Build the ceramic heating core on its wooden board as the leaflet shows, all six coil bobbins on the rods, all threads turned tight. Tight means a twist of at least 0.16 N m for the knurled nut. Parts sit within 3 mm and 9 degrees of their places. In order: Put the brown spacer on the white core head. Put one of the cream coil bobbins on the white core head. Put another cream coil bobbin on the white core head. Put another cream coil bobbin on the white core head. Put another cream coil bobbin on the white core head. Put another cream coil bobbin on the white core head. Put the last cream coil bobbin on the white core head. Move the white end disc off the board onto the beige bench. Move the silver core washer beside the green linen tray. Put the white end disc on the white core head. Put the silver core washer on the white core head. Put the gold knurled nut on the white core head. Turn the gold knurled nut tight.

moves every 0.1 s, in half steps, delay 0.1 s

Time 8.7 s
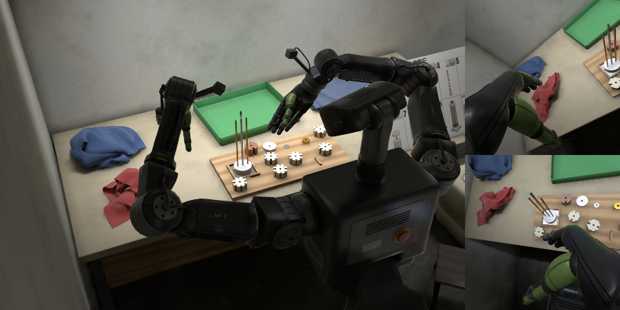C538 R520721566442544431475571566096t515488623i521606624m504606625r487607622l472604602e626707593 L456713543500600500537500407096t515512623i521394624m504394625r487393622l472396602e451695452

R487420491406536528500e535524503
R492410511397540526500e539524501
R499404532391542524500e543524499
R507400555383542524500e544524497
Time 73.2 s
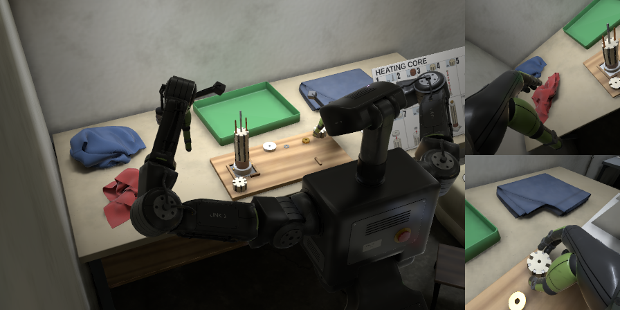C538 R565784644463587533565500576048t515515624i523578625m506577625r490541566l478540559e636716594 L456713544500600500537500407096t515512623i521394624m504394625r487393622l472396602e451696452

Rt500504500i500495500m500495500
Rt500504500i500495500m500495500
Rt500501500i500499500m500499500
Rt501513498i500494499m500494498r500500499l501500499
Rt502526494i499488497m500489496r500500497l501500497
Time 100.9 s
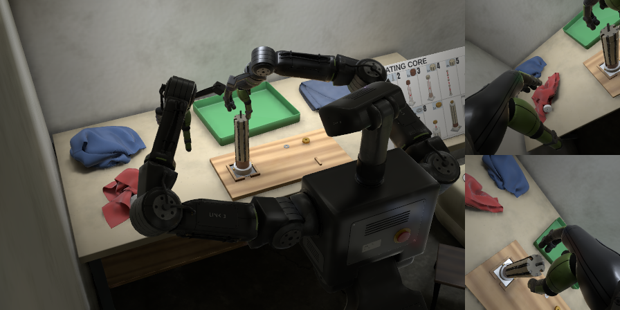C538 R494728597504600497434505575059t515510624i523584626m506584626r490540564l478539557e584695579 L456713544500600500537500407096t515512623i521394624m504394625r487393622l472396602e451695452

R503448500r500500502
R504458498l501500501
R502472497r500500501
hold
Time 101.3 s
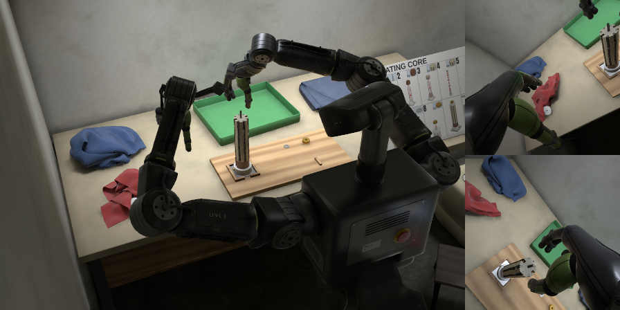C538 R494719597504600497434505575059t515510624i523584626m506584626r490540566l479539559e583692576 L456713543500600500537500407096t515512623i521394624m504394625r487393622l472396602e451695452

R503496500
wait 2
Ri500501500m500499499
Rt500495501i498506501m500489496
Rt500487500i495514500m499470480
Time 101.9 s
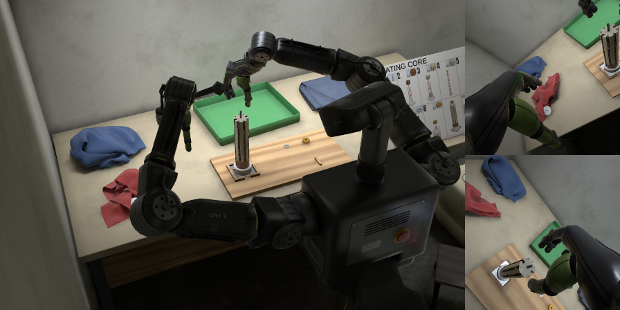C538 R494719597504600497434505575060t514509625i523586626m506581625r490540566l479539559e582692575 L456713543500600500537500407096t515512623i521394624m504394625r487393622l472396602e451695452

Rt500481499i494516499m500464462
Rt501483498i494515497m501472458
hold
hold
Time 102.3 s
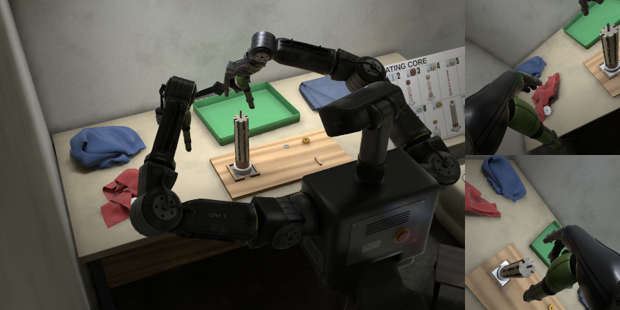C538 R494719597504600497434505575070t515489623i516604624m506544581r490540566l479539559e582692575 L456713544500600500537500407096t515512623i521394624m504394625r487393622l472396602e451695452

Rm500499494
Rm500501496
hold
hold
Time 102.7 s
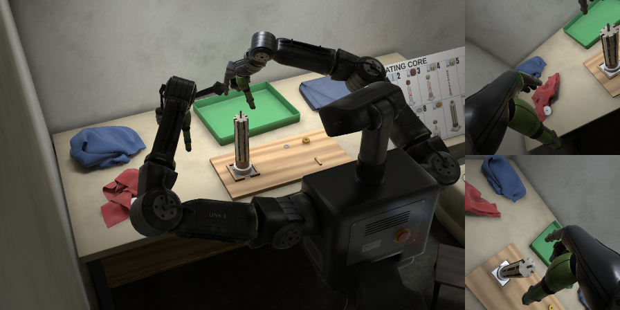C538 R494719597504600497434505575072t515488623i516605624m506544575r490540566l479539559e582692575 L456713543500600500537500407096t515512623i521394624m504394625r487393622l472396602e451695452

hold
R515498511500496500500t500504501i500492502
R528502523502490501500t500511501i500482497e529500518
R546518536502486501500t500512501
R559534545500486503500t500512499i500486490
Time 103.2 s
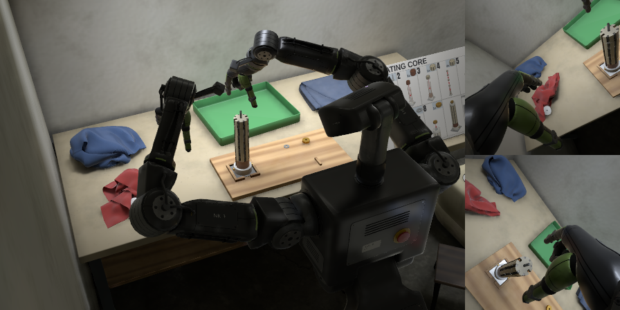C538 R498719600504600498430504571058t515495624i516592624m506544575r490540566l479539559e589693580 L456713543500600500537500407096t515512623i521394624m504394625r487393622l472396602e451695452

R562552550500486503500t500511494i501488485
R559562548500486503500t500512487i501489488
R557570544499488502500t500512484i501490493
R555572540499490502500t501510487i500498498e562542530
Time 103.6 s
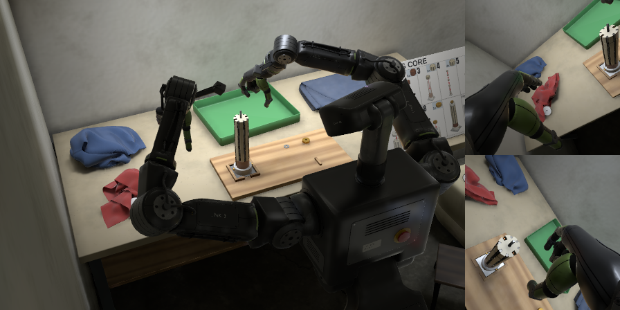C538 R509730610503600499424502565037t516509619i516577610m506544575r490540566l479539559e601700588 L456713544500600500537500407096t515512623i521394624m504394625r487393622l472396602e451695452

R552576538502492501500t501510494i500497499
R552580538502494501500t500504499i501495498m500500499r500500499
R548580535499494502500t500502500i500496500r500500501
R547582534499494502500t500502499r500500501
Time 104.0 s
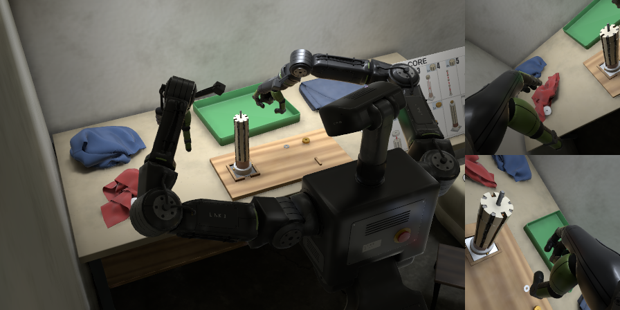C538 R520747619502600500420501560023t517520607i517572607m506544575r490540566l479539559e614710594 L456713543500600500537500407096t515512623i521394624m504394625r487393622l472396602e451696452

R546584531t501503499e545548510
R543584529500496503500t500503499e542544506
R537584524500496503500t500505499i501494498m500500499r500500498l500500499e534546505
R530580520500496500500t500501500i500501500m500500501r500500499l500500501e526542502
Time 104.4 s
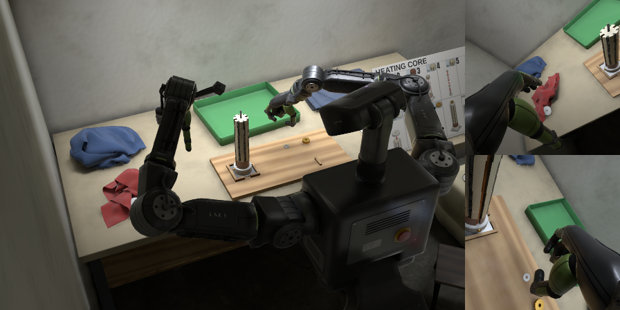C538 R530768626500600500418501557019t517523606i517570608m506544574r490540567l479539559e626723597 L456713544500600500537500407096t515512623i521394624m504394625r487393622l472396602e451696452

R521560513i500501500
R512542507m500500501l500500501
R504518501500500503500
R503506500
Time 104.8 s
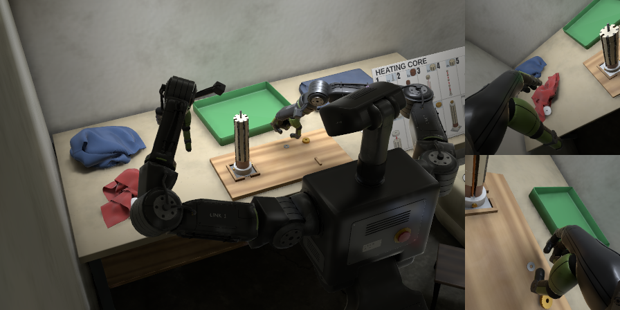C538 R534780629501600500417501555018t517524606i517570607m506544575r490540566l479539560e628728597 L456713544500600500537500407096t515512623i521394624m504394625r487393622l472396602e451696452

hold
hold
R503514500
R503530502
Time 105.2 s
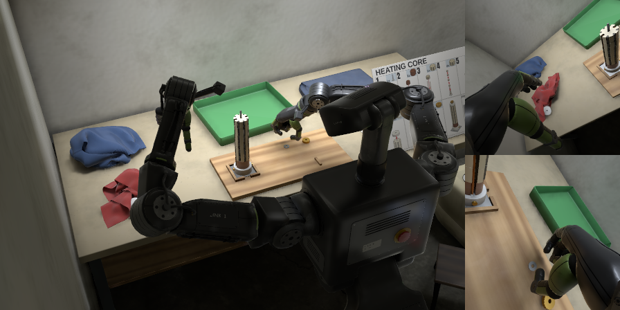C538 R534781629500600500417500555018t517524606i517570607m506544574r490540566l479539560e628729597 L456713543500600500537500407096t515512623i521394624m504394625r487393622l472396602e451696452

R503538502
R504536501
R504528498
R503516500
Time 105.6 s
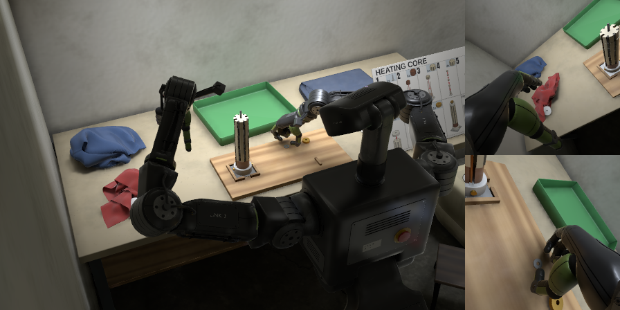C538 R534788630500600500417500555018t517524606i517570607m506544574r490540566l479539560e628733597 L456713544500600500537500407096t515512623i521394624m504394625r487393622l472396602e451696452

R501506498
R501502498
hold
hold
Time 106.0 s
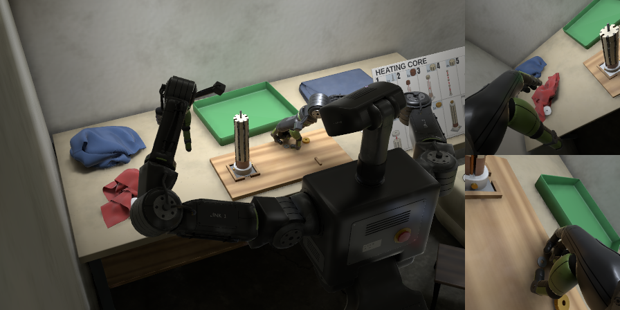C538 R534791629500600500417500555018t517524606i517570607m506544574r490540566l479539560e628734597 L456713543500600500537500407096t515512623i521394624m504394625r487393622l472396602e451696452

Rt500505500i500495500
hold
hold
Ri501495500
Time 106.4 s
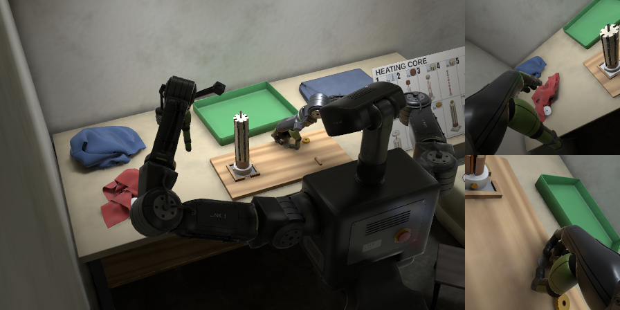C538 R534791629500600500417500555012t517528606i517566607m506544574r490540566l479539560e628734597 L456713544500600500537500407096t515512623i521394624m504394625r487393622l472396602e451696452

Ri501495500
Rt501502500
Rt500503500i500495500
Rt500504500i500495500
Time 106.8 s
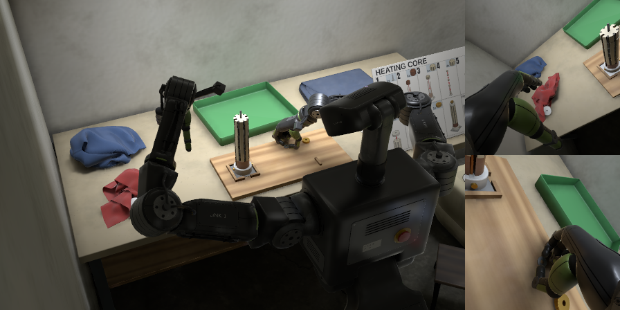C538 R534791629500600500417500555008t517530606i518561608m506544574r490540566l479539560e628734597 L456713544500600500537500407096t515512623i521394624m504394625r487393622l472396602e451696452

Rt500504500
Rt500503500i500495500
Rt500503500i500495500
Rt500503500
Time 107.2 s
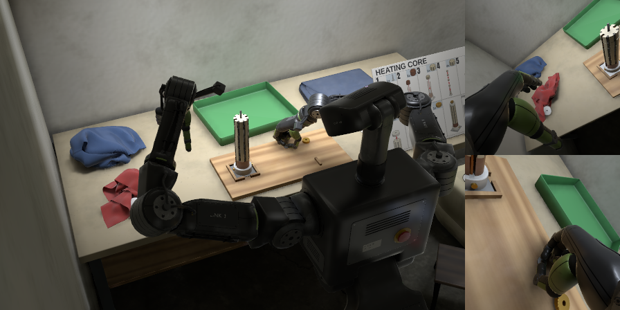C538 R534791629500600500417500555000t517535607i519555608m506544574r490540566l479539560e628734597 L456713544500600500537500407096t515512623i521394624m504394625r487393622l472396602e451696452

Rt500503500i500496500
Rt500503500
Rt500503500i500498500
Rt500504500
Rt500505499
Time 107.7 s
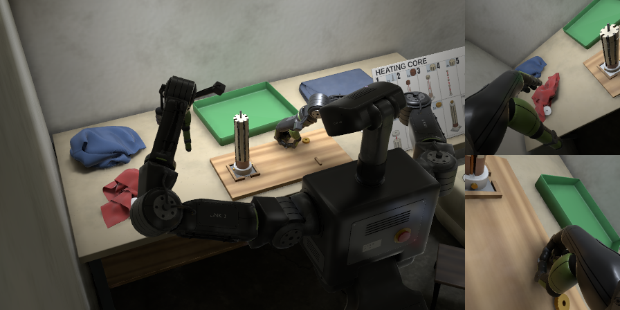C538 R534791629500600500417500555000t517539607i519552608m506544574r490540566l479539560e628734597 L456713544500600500537500407096t515512623i521394624m504394625r487393622l472396602e451696452

Rt500501499i500498499
Rt501502498i501497498m500500498r500500499l500500498
R503494500r500500498
R503484500t500498499i500502499
R503472500t499490500i498512500m500500501r500500501l501500500
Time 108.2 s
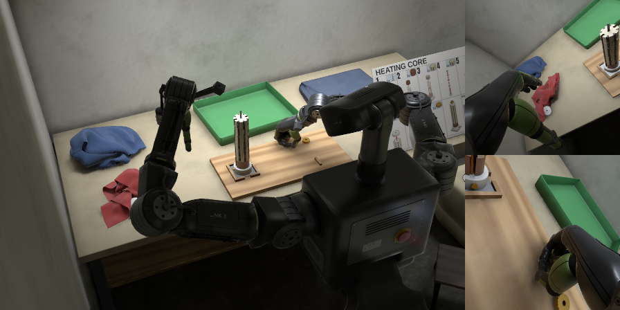C538 R534791630500600500417500555000t518540606i520551608m506544573r490540564l478539558e628733597 L456713544500600500537500407096t515512623i521394624m504394625r487393622l472396602e451696452

R501466498t499486501i498516500l500500501e499478502
R502464497t500489500i498516500l500500502
R502462497t500492501m500500501l500500501
R503468500t500496500
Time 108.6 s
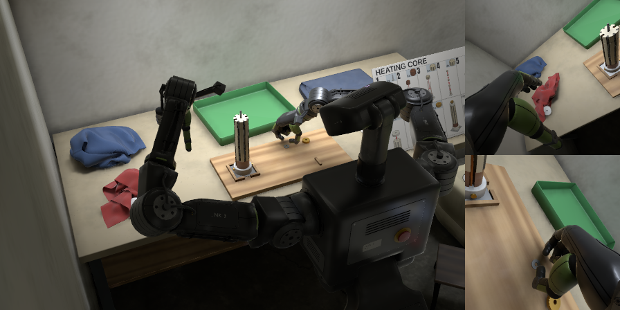C538 R534784629500600500417500555014t517527606i517568608m506544574r490540566l478539559e628729597 L456713543500600500537500407096t515512623i521394624m504394625r487393622l472396602e451696452

R503480500
R503492500
hold
hold
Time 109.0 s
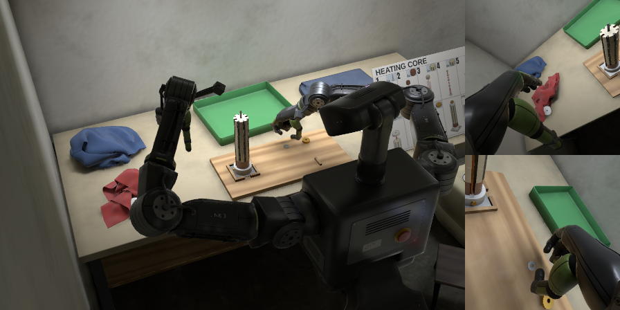C538 R534780629500600500417500555018t517524607i517570608m506544574r490540566l479539559e628728597 L456713544500600500537500407096t515512623i521394624m504394625r487393622l472396602e451696452

R503516500
R503532500
R504540498
R503536500
